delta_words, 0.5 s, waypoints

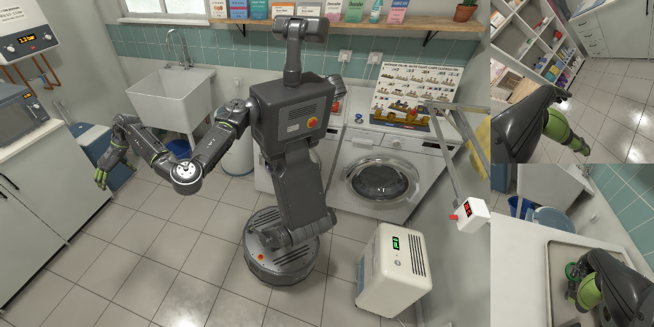R 189 850 1524, -1 100 1, -57 -1 82, 0, tips 17 35 107, 19 53 108, 6 43 74, -10 40 66, -22 39 60. L -513 617 614, 1 100 1, 80 -1 60, 96, tips 15 12 123, 21 -106 124, 4 -106 125, -13 -107 122, -28 -104 102. Base. Camera 1700, -4 68 73, 100 5 0

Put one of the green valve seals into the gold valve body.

R right 1 up 24 near 1 tipaway 0t501506498i501496498m500500495r500500495l502501495 L right 0 B500500500
